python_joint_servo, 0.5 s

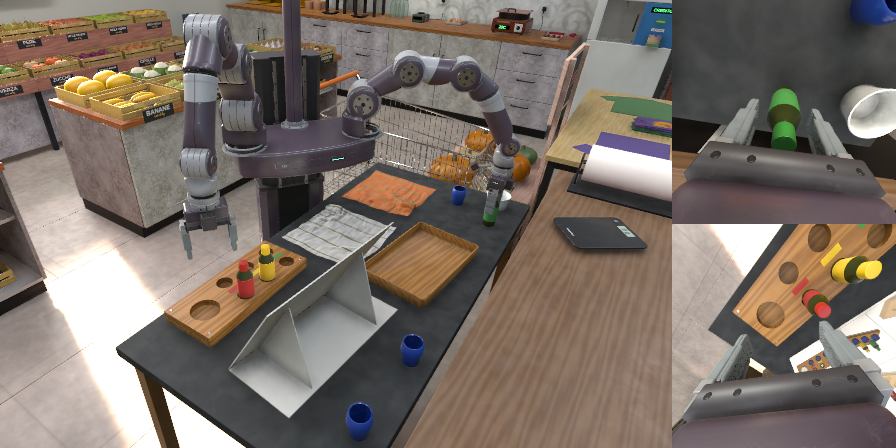R joints 26 24 22 107 0 27 -26, 382 -345 202, 0 0 -100, 0 100 0, 94. L joints 63 53 27 68 1 33 -28, 270 599 75, 0 -2 -100, -58 82 -1, 68. Torso joints 817. Base. Camera 1302 -399 836, -78 32 -54, 37 93 2
right.servo_j([0.454, 0.417, 0.385, 1.864, -0.002, 0.476, -0.452])
right.gripper.move(0.094)
left.servo_j([1.102, 0.923, 0.469, 1.186, 0.011, 0.576, -0.496])
left.gripper.move(0.068)
torso.move(0.817)
base.move(0.000, 0.000, 0.000)

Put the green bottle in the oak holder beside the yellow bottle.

right.servo_j([0.453, 0.417, 0.385, 1.864, -0.004, 0.476, -0.450])
left.servo_j([1.101, 0.944, 0.474, 1.175, 0.011, 0.558, -0.494])
left.gripper.move(0.028)
